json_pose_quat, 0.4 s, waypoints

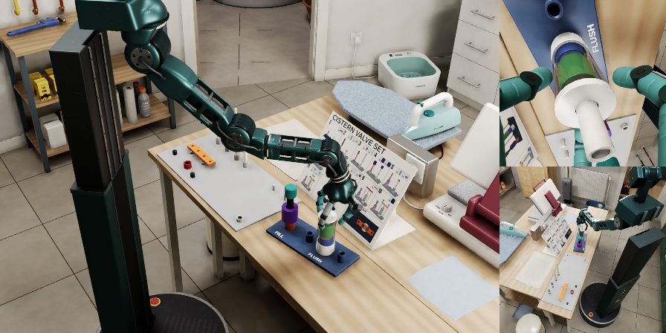R 599 -14 149, -24 -3 -97, -96 -13 24, 67, tips 0 -42 152, 36 21 153, -36 21 153. Base. Camera 621 -1556 1431, -14 80 -58, 99 16 -1
{"arm": {"position": [0.599, -0.014, 0.149], "rotation": [0.090, 0.748, -0.653, -0.081], "gripper": 0.067, "thumb": [0.000, -0.042, 0.152], "index": [0.036, 0.021, 0.153], "middle": [-0.036, 0.021, 0.153]}, "base": [0.000, 0.000, 0.000]}

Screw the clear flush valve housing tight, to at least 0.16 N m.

{"arm": {"position": [0.598, -0.013, 0.149], "rotation": [0.106, 0.874, -0.472, -0.058], "gripper": 0.068, "thumb": [0.000, -0.041, 0.152], "middle": [-0.037, 0.021, 0.153]}}
